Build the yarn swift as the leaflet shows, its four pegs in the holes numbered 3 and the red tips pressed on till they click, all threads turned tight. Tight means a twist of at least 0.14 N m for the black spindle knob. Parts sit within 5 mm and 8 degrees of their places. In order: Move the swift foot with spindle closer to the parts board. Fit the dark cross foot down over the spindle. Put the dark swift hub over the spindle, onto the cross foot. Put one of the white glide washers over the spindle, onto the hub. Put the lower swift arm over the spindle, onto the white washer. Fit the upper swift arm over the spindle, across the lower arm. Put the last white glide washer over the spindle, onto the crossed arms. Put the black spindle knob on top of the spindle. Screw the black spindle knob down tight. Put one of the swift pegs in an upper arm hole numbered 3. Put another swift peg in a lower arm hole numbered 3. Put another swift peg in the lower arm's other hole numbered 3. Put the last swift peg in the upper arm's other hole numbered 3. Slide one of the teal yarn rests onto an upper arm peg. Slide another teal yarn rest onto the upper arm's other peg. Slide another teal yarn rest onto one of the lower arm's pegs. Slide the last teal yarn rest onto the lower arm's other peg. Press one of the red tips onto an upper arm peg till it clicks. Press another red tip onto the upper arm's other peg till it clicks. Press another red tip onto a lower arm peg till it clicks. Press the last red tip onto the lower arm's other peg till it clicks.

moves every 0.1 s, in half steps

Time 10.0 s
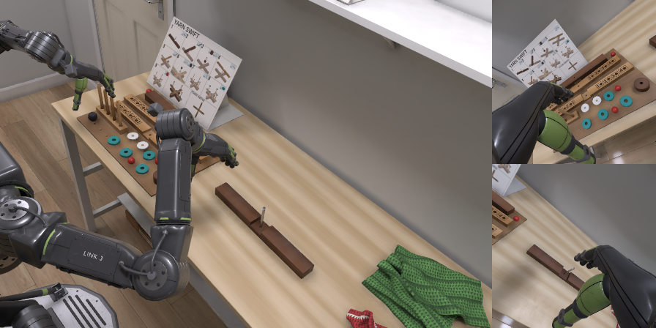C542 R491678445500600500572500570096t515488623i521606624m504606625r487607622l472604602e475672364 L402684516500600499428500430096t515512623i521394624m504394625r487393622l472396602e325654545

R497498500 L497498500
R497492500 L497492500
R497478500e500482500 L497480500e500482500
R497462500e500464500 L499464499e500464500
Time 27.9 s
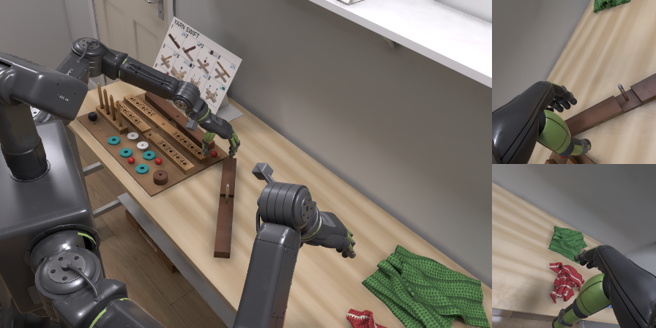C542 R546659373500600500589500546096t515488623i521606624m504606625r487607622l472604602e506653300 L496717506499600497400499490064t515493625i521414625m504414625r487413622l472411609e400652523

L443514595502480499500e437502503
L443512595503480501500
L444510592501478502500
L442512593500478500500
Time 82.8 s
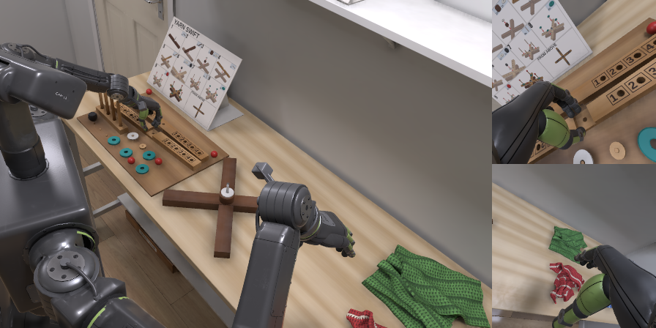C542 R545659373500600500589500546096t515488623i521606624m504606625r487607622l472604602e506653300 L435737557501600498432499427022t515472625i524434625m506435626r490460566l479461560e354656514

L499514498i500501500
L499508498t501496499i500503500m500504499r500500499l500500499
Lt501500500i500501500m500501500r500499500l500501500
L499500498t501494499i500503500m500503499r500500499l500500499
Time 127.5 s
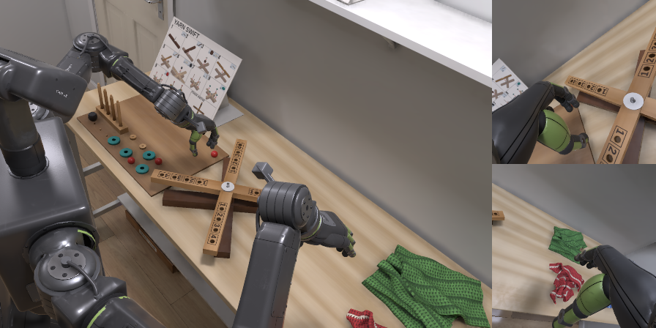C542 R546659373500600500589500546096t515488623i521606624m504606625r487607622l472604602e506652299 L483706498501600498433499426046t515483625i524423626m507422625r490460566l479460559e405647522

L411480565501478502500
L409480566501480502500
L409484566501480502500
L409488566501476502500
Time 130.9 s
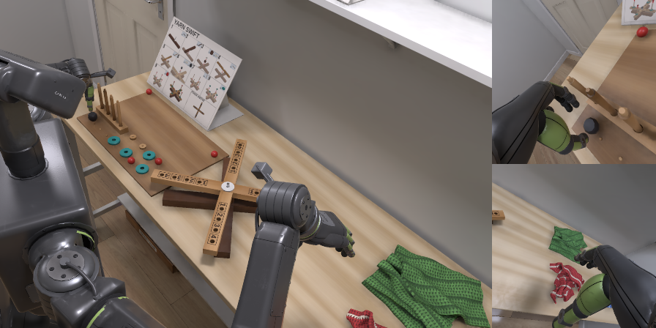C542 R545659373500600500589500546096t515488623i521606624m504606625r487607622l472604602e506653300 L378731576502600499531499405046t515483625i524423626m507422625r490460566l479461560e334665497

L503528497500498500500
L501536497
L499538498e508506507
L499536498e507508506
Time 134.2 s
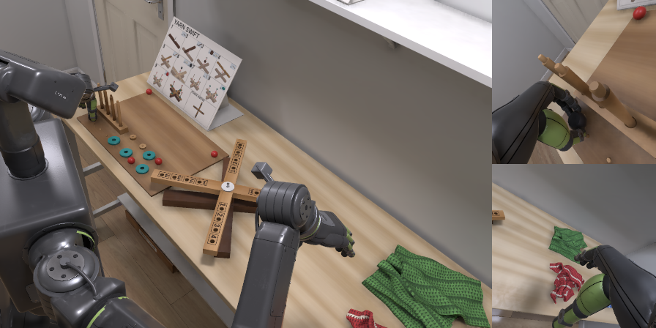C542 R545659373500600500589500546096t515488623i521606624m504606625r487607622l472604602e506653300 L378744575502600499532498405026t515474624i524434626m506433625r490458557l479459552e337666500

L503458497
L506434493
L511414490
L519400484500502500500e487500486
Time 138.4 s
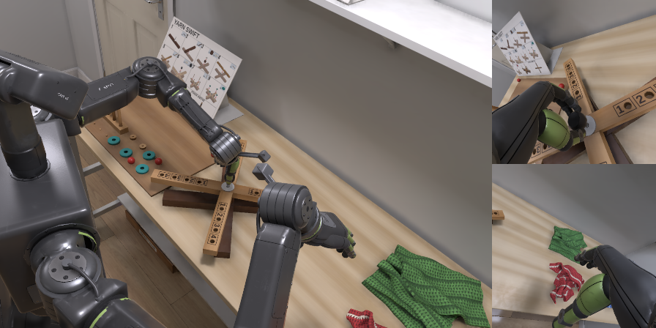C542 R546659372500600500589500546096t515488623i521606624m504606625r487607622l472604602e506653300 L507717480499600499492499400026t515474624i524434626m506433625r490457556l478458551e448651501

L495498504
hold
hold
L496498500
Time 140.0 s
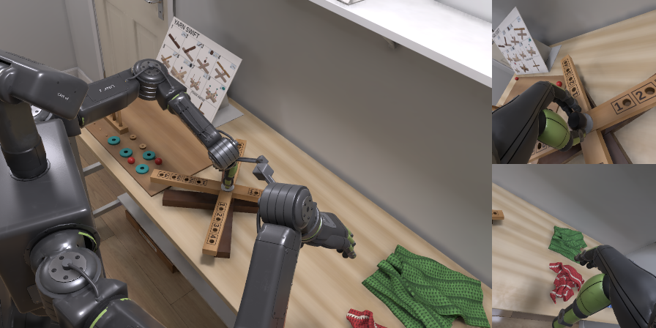C542 R546659372500600500589500546096t515488623i521606624m504606625r487607622l472604602e506653300 L506722481500600500492500400026t515475624i524435626m506434625r490457556l478458551e448652501

hold
hold
hold
hold
hold
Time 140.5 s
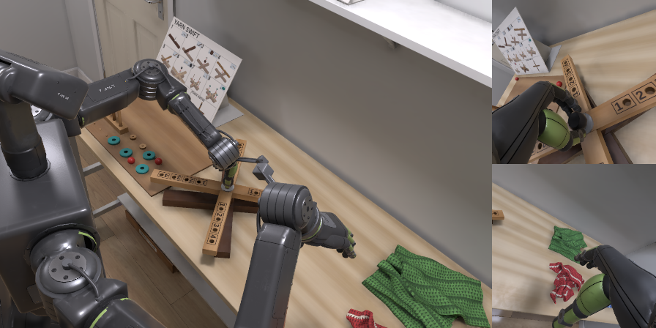C542 R546659372500600500589500546096t515488623i521606624m504606625r487607622l472604602e506653300 L506721481499600500492499400026t515475624i524435626m506434625r490457556l478458551e448652501

L495498503499514498500t501485497i499508498m500506498
L495498503498534496500t500496499i500502499m500502499
L495498504499554498500t500501500i500499500m500499500
L497498503500572500500
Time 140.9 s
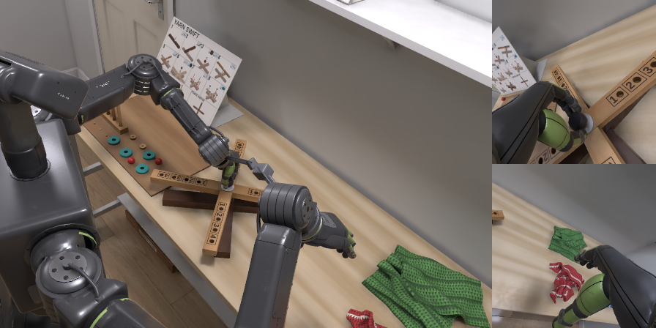C542 R546659372500600500589500546096t515488623i521606624m504606625r487607622l472604602e506653300 L506722481500600499463499407029t516477625i524434626m506433625r490457556l478458551e443651505

L497498503502590499500e439482544
L497498503501604497500
L497498503500606500500
L497498503500606500500t499497500e430490535
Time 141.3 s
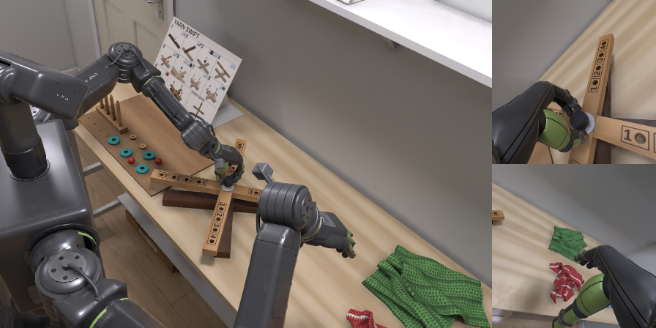C542 R546659373500600500589500546096t515488623i521606624m504606625r487607622l472604602e506653300 L506722481499600499414499448030t516478625i524432626m506433625r490457556l478458551e428649514

L498498501499594498500t498497499i500502500
L497498499499582498500t499497499e467472511
L496498500500574500500t499497499i500504499
L498496501500564500500i499504499
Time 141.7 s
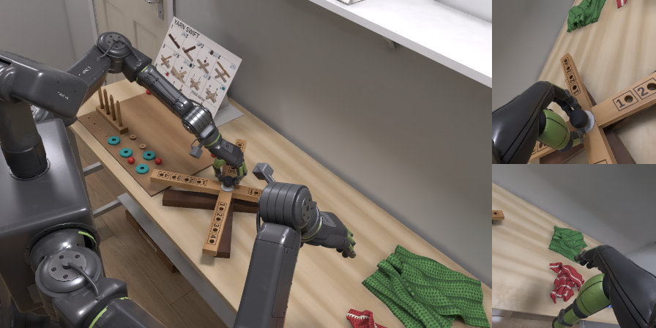C542 R546659373500600500589500546096t515488623i521606624m504606625r487607622l472604602e506653300 L506722481499600500401499515028t514475624i524431626m506433625r490457556l478458551e421644517

L497498499499556498500t500500501i499505499
L497498499499552498500e492524506
L496498500497552499500t501501500i500506499e495558509
L495498498498560501500e499578507
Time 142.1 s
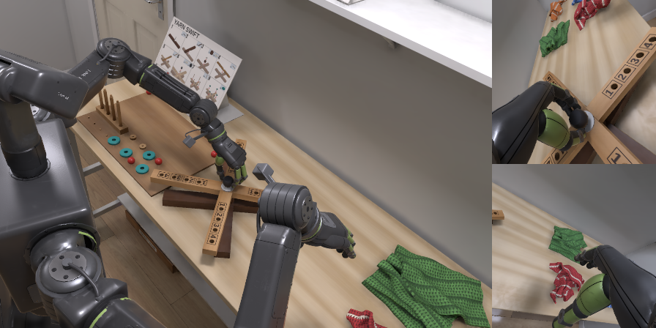C542 R546659372500600500589500546096t515488623i521606624m504606625r487607622l472604602e506653300 L506722481500600500412500547028t514475625i524431626m506433625r490457556l478458551e419648518

L496498500498570501500i500507498e512580497
L493500499498578501500i499507498m500501500e527578487
L492498502498588501500t500499500i499508498
L494500501498600501500i499507498r500503510l501502508
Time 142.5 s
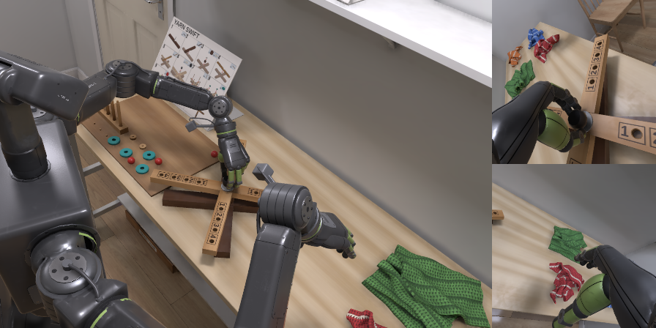C542 R546659372500600500589500546096t515488623i521606624m504606625r487607622l472604602e506654300 L506722481500600500459500591029t515476624i524432626m506432625r490457556l478459551e425663516

L494498501497606499500t500494499m500503499r500503509
L494498501497606499500t501490498i499508498m500505498r500501505l500501504
L496498500498592501500t502488497i499508498m500506498r500500497l500500498e585496436
L496496500500574500500t502492499i499506499m500504499r500500498l500500498
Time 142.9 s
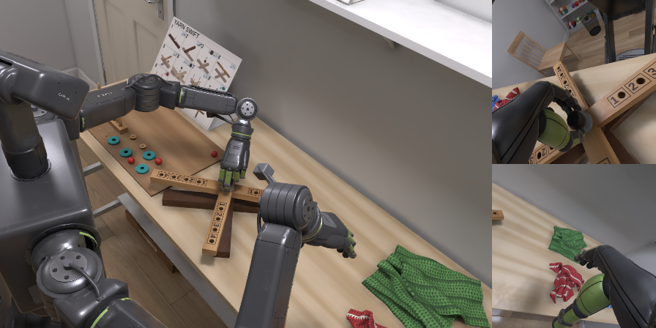C542 R546659372500600500589500546096t515488623i521606624m504606625r487607622l472604602e506653300 L506722481500600498530501596026t514474624i524433626m506433625r490460562l479460556e442666505

L494496501502552499500t501498500i500502500m500501500r500501501l501500501
L494496501500530500500t500502500i500498500m500498500r500500502l500500502
L494496501501500502500t500503500i500496500m500496500r500500502e506492495
L496498500501472502500t500504500i500494500m500494500l500500501
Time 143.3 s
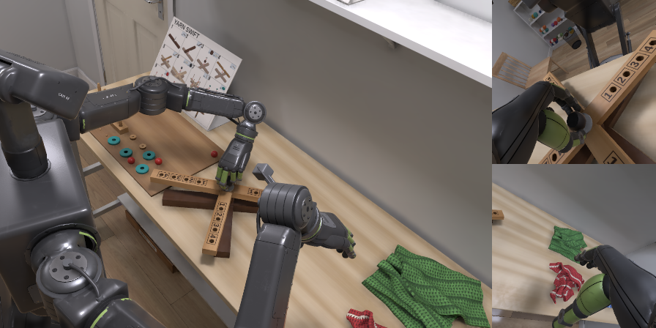C542 R546659372500600500589500546096t515488623i521606624m504606625r487607622l472604602e506653300 L506722481500600499545501589031t514477624i524432626m506431625r490460564l479460557e448664500

L496498502500446500500t500503500
L498500501500426500500t500502500i500496500r500500501
L499498503502410499500t501501500r500500501l500500501e427496556
L499496503502398499500m501500500r500500502
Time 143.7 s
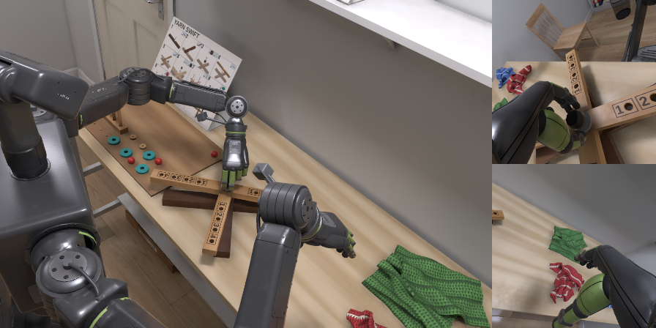C542 R546659373500600500589500546096t515488623i521606624m504606625r487607622l472604602e506653300 L506722481499600500486500599039t514480624i524426626m506426626r490460565l479460558e436664510

L498496501499396498500l500500501
L498496501499398498500e423476538
L500496500499412498500e452458525
L500496500501426497500l500500501
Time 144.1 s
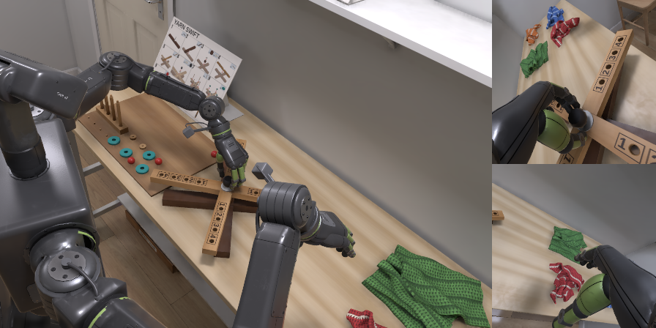C542 R545659373500600500589500546096t515488623i521606624m504606625r487607622l472604602e506653300 L506722481500600500425500567039t515480624i524426626m506426626r490460566l478460559e421658518

L497500499502432499500
L500492500499436498500
L499496498499438498500e502462499
Re498496496 L498498501499440498500
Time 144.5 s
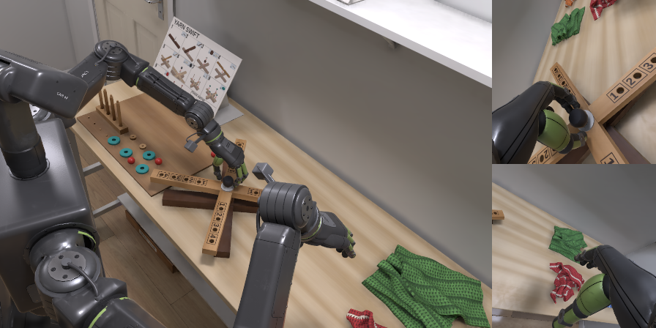C542 R546659373500600500589500546096t515488623i521606624m504606625r487607622l472604602e506653300 L506721481500600499403500526039t515480624i524426626m506426626r490460566l478460560e418651519

L500496500499440498500e511490495
L497502499500430500500
L502490499499422498500
L499496498499412498500
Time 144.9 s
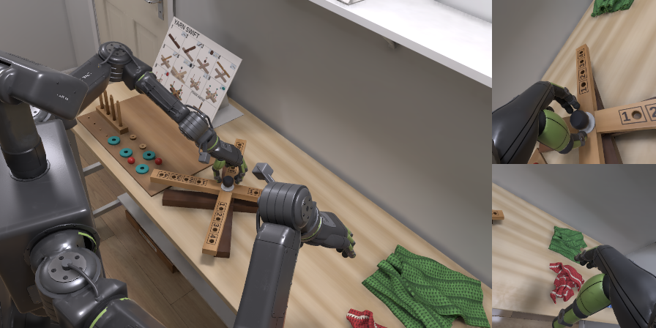C542 R546659373500600500589500546096t515488623i521606624m504606625r487607622l472604602e506654300 L506721481500600499404500473039t515480624i524426626m507426626r490460566l478460560e421651518

L499498498500402500500e564512472
L499498498500394500500
Re499500498 L499498498500392500500e585510450
L497500497499400503500
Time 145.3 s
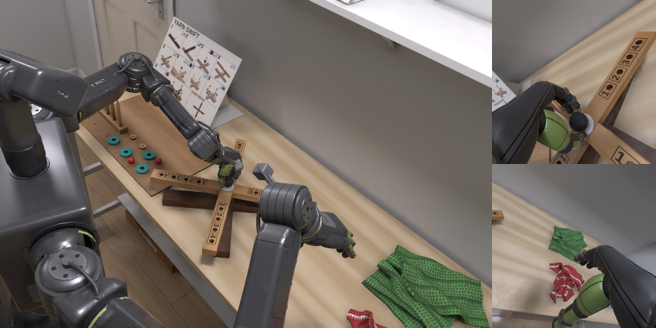C542 R546659372500600500589500546096t515488623i521606624m504606625r487607622l472604602e506653300 L506722481501600499449499414039t515480624i524426626m507426626r490460566l478460560e436654511

L497498497501416502500
L495500498501434502500t500495500i500506500m500506500e545514464
L495500498499456503500
L496498500498474501500i500506500
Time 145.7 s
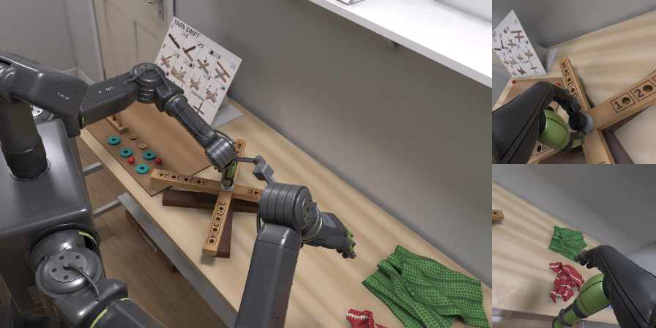C542 R546659372500600500589500546096t515488623i521606624m504606625r487607622l472604602e506653300 L506722481500600499489499401031t515477624i524431626m506431626r490460566l478460560e445656503

Li500502499m500501499
Lt501489498i499505499m500504498r500499498l501500498
Lt502481495i499508498m499508497r500500497
Lt502479494i498510498m499509497l501500497
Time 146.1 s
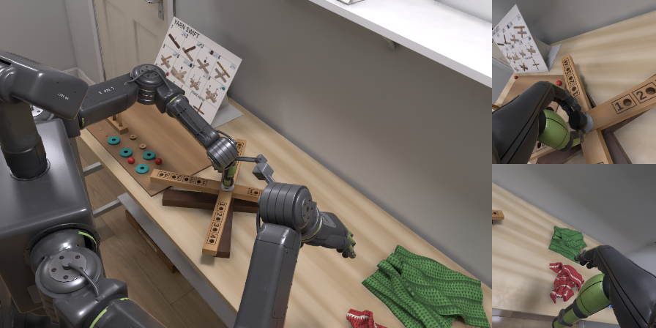C542 R546659372500600500589500546096t515488623i521606624m504606625r487607622l472604602e506653300 L506722481500600499492499400028t515475624i524432625m506432625r490460565l479460558e446657502

L498498501500506500500t502479494i499511497m499510497r500500497
L499498503503522501500t502481495m500509497r500500497l500500498
L499498503502542499500t502484496i499509498m500508498l500500498
L499498503500560500500t501489498i499506499m501504499r500500497l500500498e464486532
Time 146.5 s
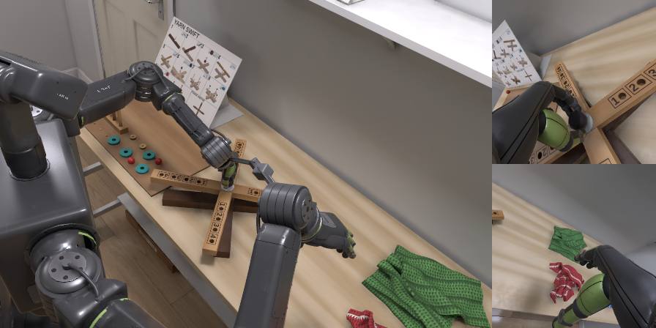C542 R546659372500600500589500546096t515488623i521606624m504606625r487607622l472604602e506653300 L506722481500600500470500404027t515475624i524433625m506434625r491460561l479460555e444656504

L500498504500580500500t501490498i499505499l500499498
L500498504500596500500t500491498m500503499r500500497l500499498e432482547
L500498504500604500500t500491498i499504499l500499498
L498500505500606500500t500493498i500502499m500501499r499499498l500499498e424488540
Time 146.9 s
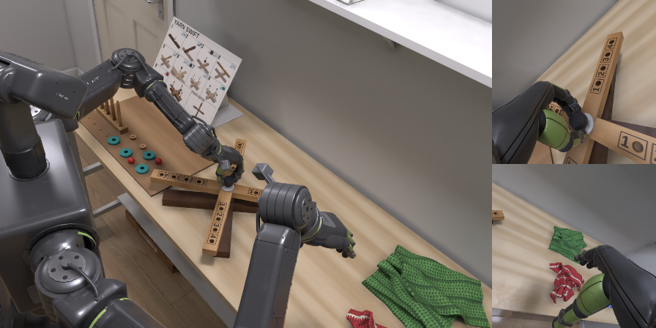C542 R546659372500600500589500546096t515488623i521606624m504606625r487607622l472604602e506653300 L506722481499600499415499447028t516476624i524433625m506434625r491460558l479459553e430653514

Re500500500 L497500503499600498500t499494499m500501500
L497500503499588498500t499493499r499498500
L497500503500578500500t499489498i499505499m500503499e472478511
L496502502498572501500t499484496i499508498m500506498
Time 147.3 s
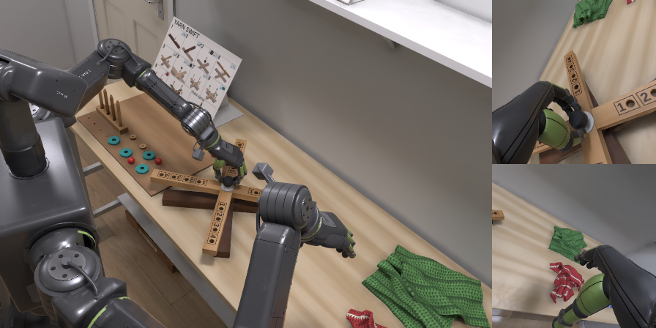C542 R546659373500600500589500546096t515488623i521606624m504606625r487607622l472604602e506653300 L506722481499600500400499508027t516475624i524432625m506433625r490458558l478459552e420649518

L497500503498564501500t499486496r500499499
L497500503500558500500t499488497m500505498
L496500502500556500500t499490498i499507499m500505499r500499498l500500499e501536502
L496500502498562501500t498491498m500504499e503564501
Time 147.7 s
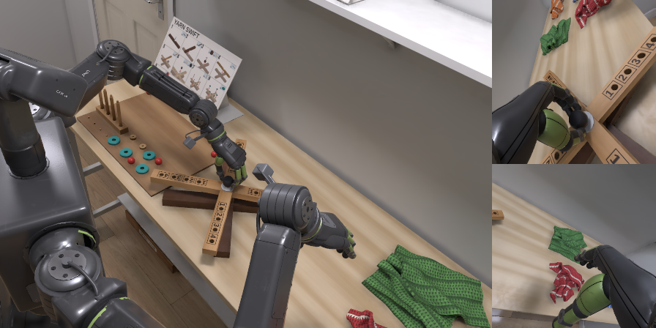C542 R546659372500600500589500546096t515488623i521606624m504606625r487607622l472604602e506652299 L506722481500600501413499550027t515474624i525432626m506433625r490457556l478459551e419650519

L496500502496568500500t498492498e507576497
L496502500496574500500t498494499i499506499m500504499e521574488
L494502501498586501500t498495499i499505499m500503499
L494502501499598503500t499496499i499504499r500500501l501500501
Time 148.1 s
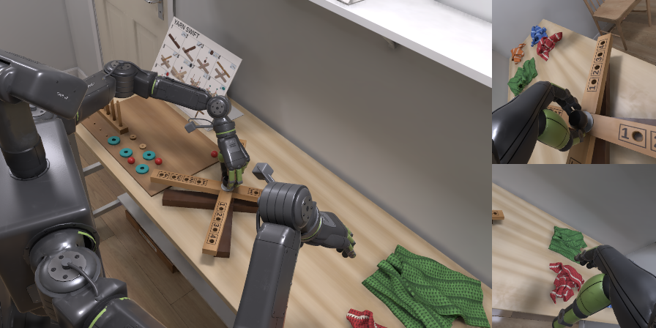C542 R546659372500600500589500546096t515488623i521606624m504606625r487607622l472604602e506653300 L506721481501600500456500590027t514474624i524431626m506432625r490457556l478459551e424663516

L496502500499606503500t499498499m500503499r500501502l501501502
L495502498498608501500m500503499r500501503l501501503
L493500499498596501500t500496500i499506499m500504499r500501503e590494438
L493500499499578503500t500494499r500500501l500500501
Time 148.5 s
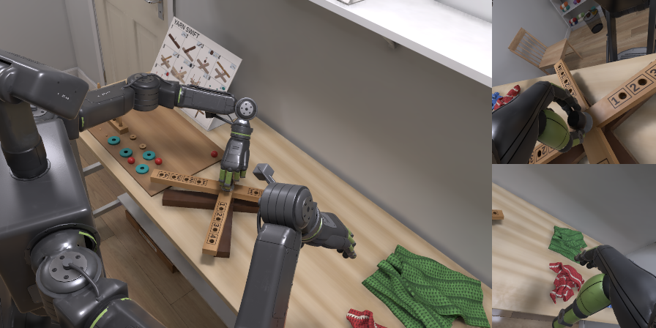C542 R546659372500600500589500546096t515488623i521606624m504606625r487607622l472604602e506653300 L506722481501600499527500596028t513475624i524432626m506432625r490458559l479460554e442665505

L494498501499556503500t501497500i500502500m500502500r500500499l500500499
L494498501501536502500t501500500i500498500m500499500
L496498500501506502500t501502500i500496500m500496500
L496498500500478500500t501504500i500494500m500495500e491496513
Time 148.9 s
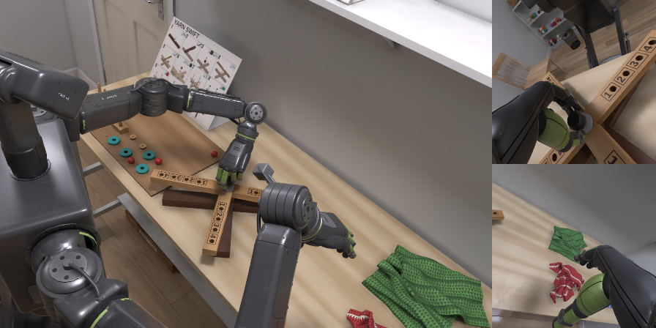C542 R546659372500600500589500546096t515488623i521606624m504606625r487607622l472604602e506653300 L506722481500600499546501589030t514477624i524431626m506431625r490458558l478460553e448665499

L496498502500450500500
L496498502500430500500i500496500m500497500
L498498501500414500500i500499500r500501503l500500503
L498498501502400499500r500502503e414494557
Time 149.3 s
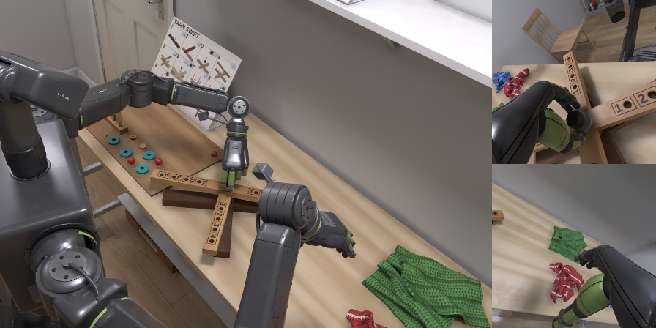C542 R546659373500600500589500546096t515488623i521606624m504606625r487607622l472604602e506653300 L506722481499600500490500600038t514479624i524426626m506427625r490459560l478460554e437665509

L498496501502394499500t501501500r500503504l500501503
L498496501499396498500r500502503l500500502e426476541
L500496500498410496500r500500502e445462528
L500496500501426497500r500500502l501500502e468444517
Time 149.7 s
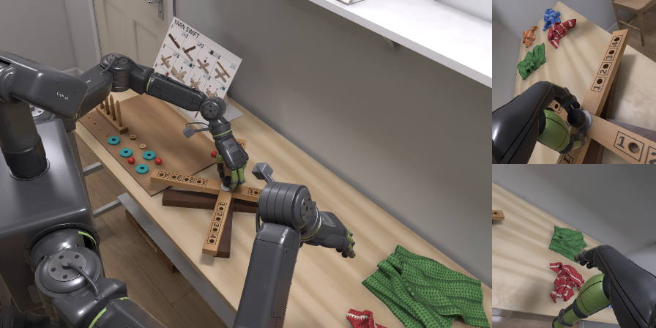C542 R545659373500600500589500546096t515488623i521606624m504606625r487607622l472604602e506653300 L506722481499600500428500569039t515480624i524426626m506427625r490461563l478460557e421660518

L502494499501436497500e486426504
Re500500500 L500498500500440500500r500500502l500500502
L498496501500442500500r500499501e500450496
L497494499501444497500r500499501l500500501
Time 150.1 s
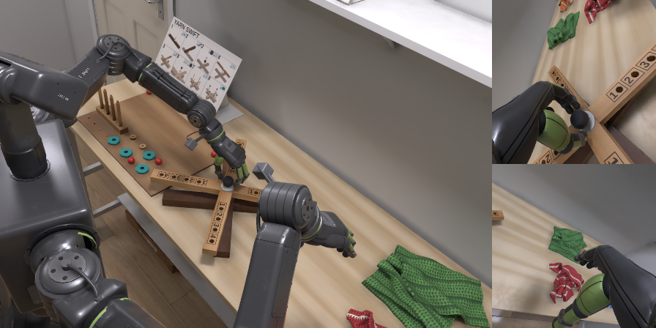C542 R546659372500600500589500546096t515488623i521606624m504606625r487607622l472604602e506653300 L506722481499600500405500532039t515480624i524426626m506427625r490461565l478460559e420646518

L495502498500444500500r500499501
L500496500499440498500
L502496499499430498500l501501501
L500496500499420498500
